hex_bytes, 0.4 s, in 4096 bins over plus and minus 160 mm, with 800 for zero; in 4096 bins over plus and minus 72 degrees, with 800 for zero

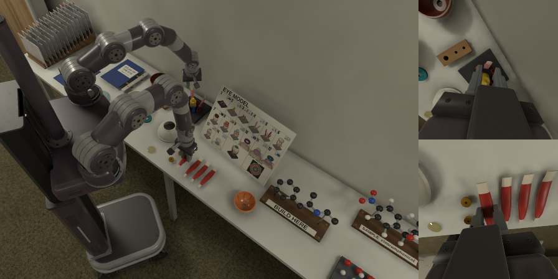R -62 1229 819, 0 100 1, 82 0 -58, 25. L -50 1135 1212, -2 96 26, 99 -2 12, 27. Base. Camera 1275, 3 80 60, 100 -4 0

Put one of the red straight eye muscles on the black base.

95E70B4A287E88854ED1D4FB6D950176C68073DA25800800800
